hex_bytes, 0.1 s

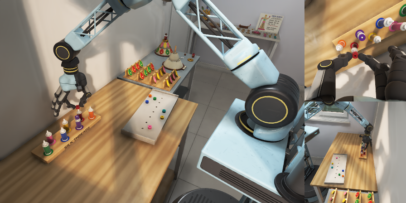R -330 590 770, -2 100 -1, -85 -2 -53, 15, tips 0 -21 175, 30 101 173, 0 18 177, -30 100 174. Camera 713, 4 58 81, 100 -6 0

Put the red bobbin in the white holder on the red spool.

8018028087FF814806FEB800800800800800800800800800800800800
